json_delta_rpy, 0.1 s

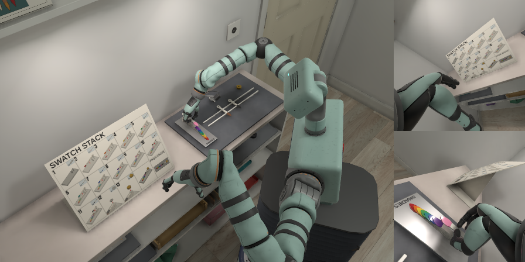R 560 -152 65, -5 3 -100, 55 83 0, 0, tips 14 30 91, 15 48 92, 5 37 57. L 420 356 329, 0 0 -100, -100 0 0, 81, tips 13 10 103, 18 -89 104, 3 -90 105. Base. Camera 235 859 1184, 19 -64 -75, -96 -29 0

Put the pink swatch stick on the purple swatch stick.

{"right": {"position": {"x": 0.0, "y": 0.1, "z": -0.9}}}
